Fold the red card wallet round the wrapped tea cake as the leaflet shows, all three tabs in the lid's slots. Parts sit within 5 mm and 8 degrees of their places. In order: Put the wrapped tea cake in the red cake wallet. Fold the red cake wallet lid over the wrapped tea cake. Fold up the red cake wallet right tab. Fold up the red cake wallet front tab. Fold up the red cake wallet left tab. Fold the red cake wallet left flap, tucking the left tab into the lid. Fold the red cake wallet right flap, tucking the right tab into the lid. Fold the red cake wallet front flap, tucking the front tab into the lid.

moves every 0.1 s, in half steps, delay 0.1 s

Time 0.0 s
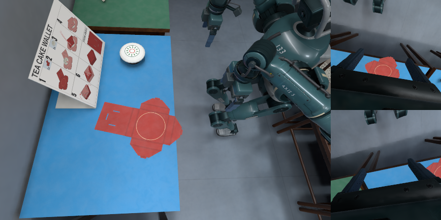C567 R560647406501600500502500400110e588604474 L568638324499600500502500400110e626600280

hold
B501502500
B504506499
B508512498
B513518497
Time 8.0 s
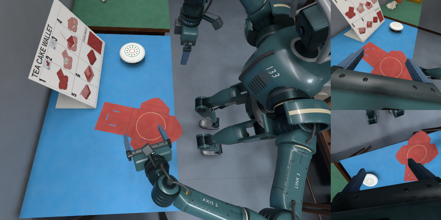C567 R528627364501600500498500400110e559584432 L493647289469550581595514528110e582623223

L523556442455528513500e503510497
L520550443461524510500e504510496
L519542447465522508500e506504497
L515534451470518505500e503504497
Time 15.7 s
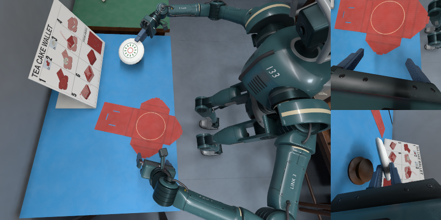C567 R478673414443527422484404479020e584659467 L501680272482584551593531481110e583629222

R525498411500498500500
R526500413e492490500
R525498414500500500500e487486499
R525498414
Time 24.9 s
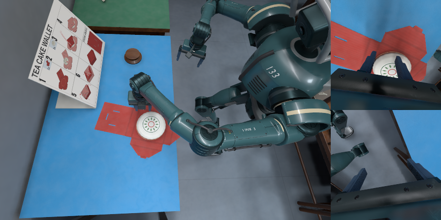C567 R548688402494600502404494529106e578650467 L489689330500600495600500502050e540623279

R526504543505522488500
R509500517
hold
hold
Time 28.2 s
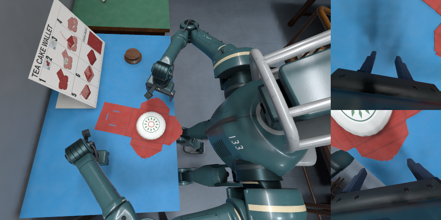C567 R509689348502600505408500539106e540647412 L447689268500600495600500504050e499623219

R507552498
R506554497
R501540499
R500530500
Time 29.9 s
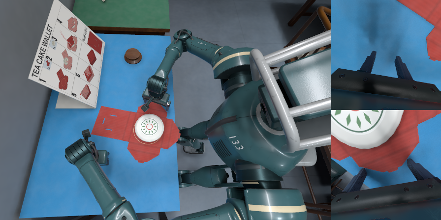C567 R505700340503600506406501534106e533655404 L447689268500600495600500504050e499623218

R467504462497492503500
R469504463499492501500e468496473
R467504464499492501500e465484473
R469504463499492501500e468488473
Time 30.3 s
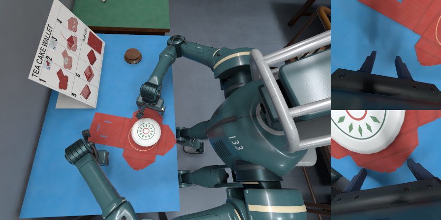C567 R498700332502600506404501529106e526656397 L447689268500600495600500504050e499623218

R467504462497492503500
R467504462499492501500
R479500481
R493496496
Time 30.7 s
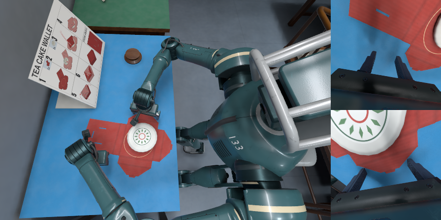C567 R492700325502600506403501523106e520654391 L447689268500600495600500504050e499623218

R499494504
R499496504499500501500
hold
hold
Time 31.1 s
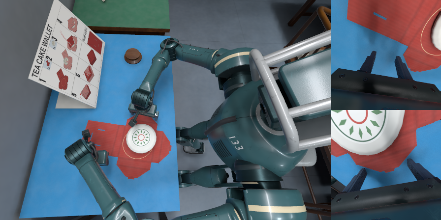C567 R491700325501600505403500522106e519654390 L447689268500600495600500504050e499623218

hold
hold
R503498500
hold
hold
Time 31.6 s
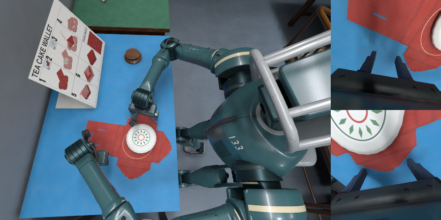C567 R491700325501600505402500522106e519654391 L447689268500600495600500504050e499623218

hold
R512498490500514500491e494494497 L494510521500506500500
R526496478500526500482e488488492 L485522543500514500500
R533496473500530500500e488492489 L482528554500518500500
R533496473500532500488e488494486 L482526549500516500500
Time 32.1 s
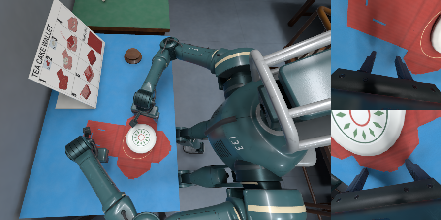C567 R494699323502600505405500531092e518653390 L445691272500600495600500499050e499625223

R531496472500532500500e488498483 L490530532
R527496471500528500490e487496485 L495532512
R513500471499518499500e486498479 L499532499
R495504473 L500526500
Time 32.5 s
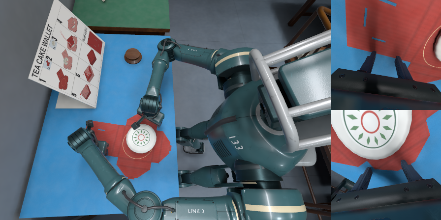C567 R500698317502600505414500551072e516652387 L443698279500600495600499492050e498629233

R486506479 L501516501
R488504483 L501516501500502500500
R487502482
R485502478
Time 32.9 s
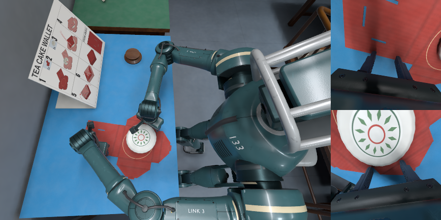C567 R499699312503600504416500554070e513652383 L443699279499600495600500492050e498630233

R485502478
R485500481
R487500485
R490500485
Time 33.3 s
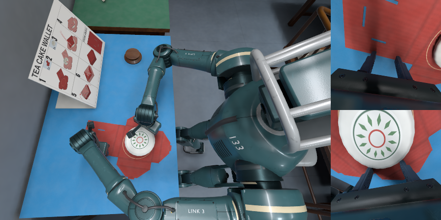C567 R496699308503600504416500554070e511652378 L443699279499600495600500492050e498630233

R491500489
hold
R500498503
R503494508
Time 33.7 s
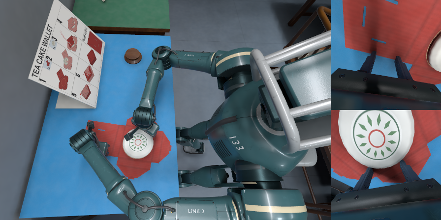C567 R495699306503600504416500554070e510652376 L443699279499600495600500492050e498630233

R503494508
hold
hold
hold
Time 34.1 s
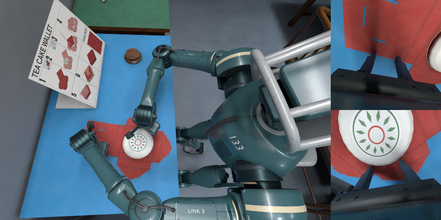C567 R495698307503600504416500554070e510652377 L443699279499600495600500492050e498630233

hold
hold
R497502500
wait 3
R487480502489492503500 L501500501
R479460502478484507504 L501486496
R479466502472480507500 L501476479
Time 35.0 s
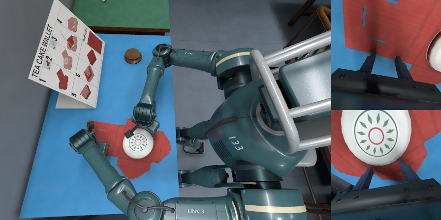C567 R494695307501600499414502551070e511652379 L443699279500600495600500492050e498630233

R487486499472478507507 L500474459
R490498499472478507500 L499498466
R489500498472480507504 L499520486
R490502499472480507500 L501530499
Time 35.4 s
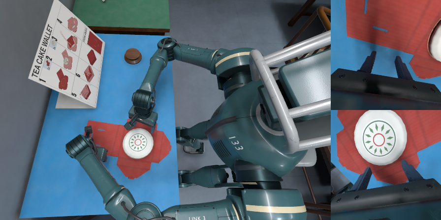C567 R491692307498598479407506536082e516651388 L443697273499600495600500491050e498628227

R489504498471478508504 L500526500
R487504499471478508500 L500516500
R486504501472480507504
R486504501472480507500
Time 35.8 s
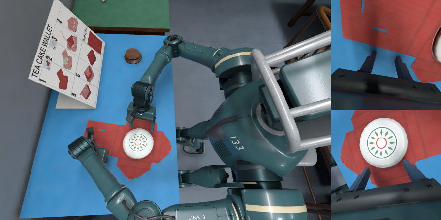C567 R489692307498591459402507520090e523654395 L443700273499600495600500491050e498630227

R489504500472480507504
R489504500472478507500
R487504502472478507504
R487504502472480507500
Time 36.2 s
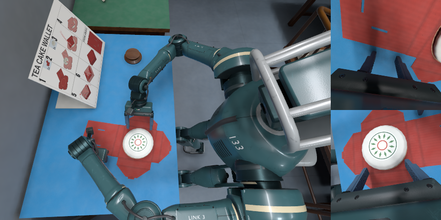C567 R486693307501581441400504503098e529657399 L443700273499600495600500491050e498630227

R489506500473482505500
R492518500483488503500
R497530500493494502500
R500530500
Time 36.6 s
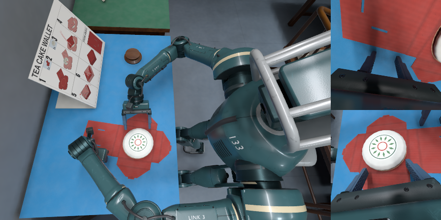C567 R484695307505571430400500492099e532660400 L443700273499600495600500491050e498630227

R500520500
R497518500
R499522501
R499524501
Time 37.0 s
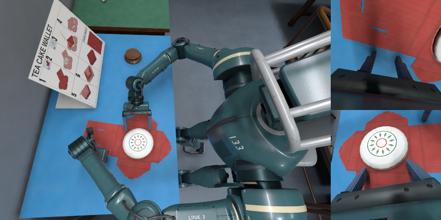C567 R484698307506570429400500492099e533662400 L443700273499600495600500491050e498630227

hold
hold
hold
R501526501 L499508507
L498504514499498499500
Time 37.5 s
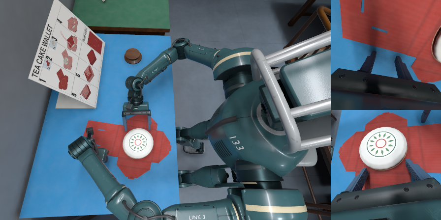C567 R484698307506569428400500492099e533662400 L443700273499600495600500491050e498630227

R503528503 L497504521
L498504523
L501504517
hold
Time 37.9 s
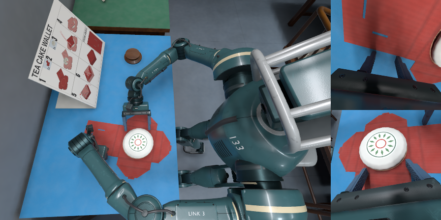C567 R484698307506569428400500492099e533662400 L443700275499600494600500493050e498630230

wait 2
L500502506
L500500506
L500496506
L500494506
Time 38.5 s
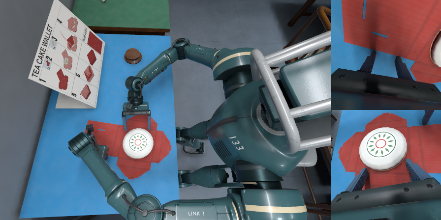C567 R484698307506569428400500492099e533662400 L443700276499600494600500492050e498630231

L502492507503500497500
L502492507503502494500
L502492507501504493500
L500492508500506492500
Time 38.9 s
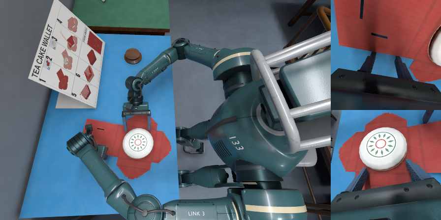C567 R484698307506569428400500492099e533662400 L443698276501600494600498491050e498630231

L500494508502508491500
L500496506511512494500
L499498501521516495500
L499500501530518495500
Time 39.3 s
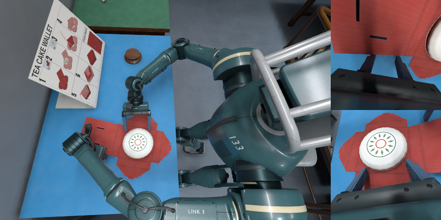C567 R484698307506569428400500492099e533662400 L443697276505600498599494484050e498630232

L499502501535516494500
L499502504538514494500
L499502504537512493500
L499502504538512491500
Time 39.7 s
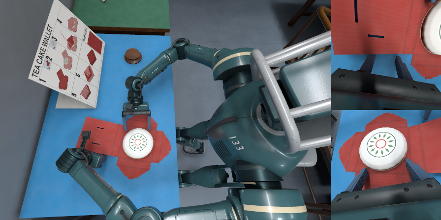C567 R484698307506569428400500492099e533662400 L443697276511597522596496471050e499633224

L499502504538510491500
L497502503535510492500
L496500504532508495492
L492498506527508503500
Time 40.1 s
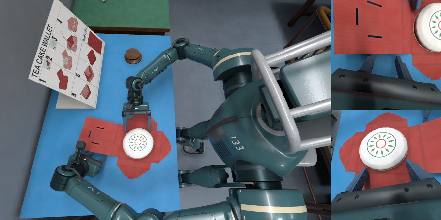C567 R484698307506569428400500492099e533662400 L443697277519587545593499463050e500639221

L486498506523508510484
L480496506521510519500
L478496507518512525487
L479492508517506529500
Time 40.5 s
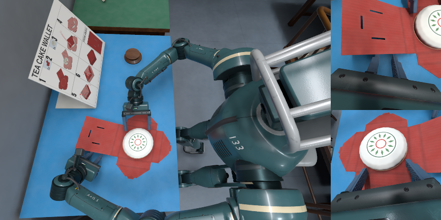C567 R484698307506569428400500492099e533662400 L440696278514580558590514458026e501642219

L482494508517498526500
L488494508522488523500
L493496507525482520500
L499498504525478517500
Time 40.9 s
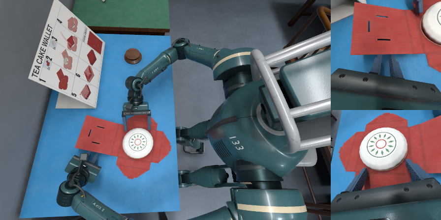C567 R484698307506569428400500492099e533662400 L437694279498572569586536465020e504646210

L500498503523478513500
L499500501516486506500
hold
hold
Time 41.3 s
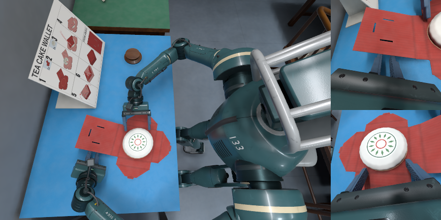C567 R484698307506569428400500492099e533662400 L437694280483562577586547481020e510652200

hold
hold
hold
L499504501
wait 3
L495480506504494498500
R503526503506500503500 L492462509507490498500
